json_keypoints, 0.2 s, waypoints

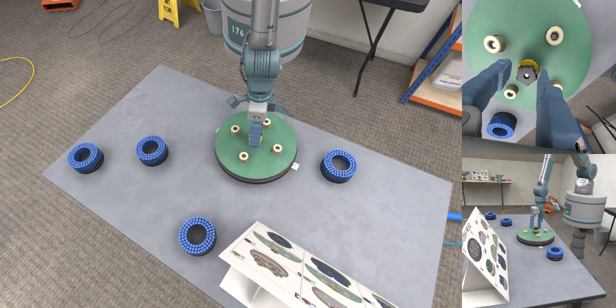R 460 232 82, 0 0 -100, -92 -39 0, 49. Base. Camera 871 437 694, -41 -31 -86, -54 84 -5
{"arm": {"points": [460.0, 231.8, 201.8, 491.9, 245.7, 81.9, 428.6, 218.6, 81.7]}, "base": [0.0, 0.0, 0.000]}

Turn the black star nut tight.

{"arm": {"points": [466.4, 225.2, 202.5, 489.6, 250.7, 82.5, 443.7, 199.5, 82.5]}}
